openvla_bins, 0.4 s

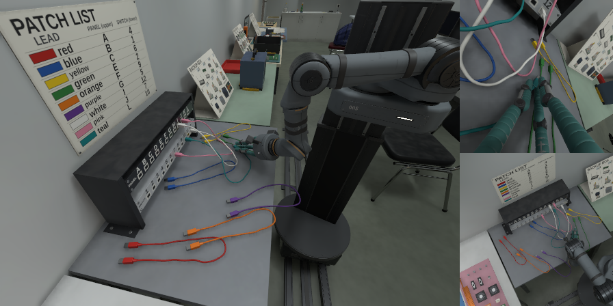R 42 -28 909, -60 -3 80, -34 -90 -29, 16. Base. Camera 576, -1 -77 -63

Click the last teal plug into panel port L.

124 101 101 128 118 120 1 128 128 128
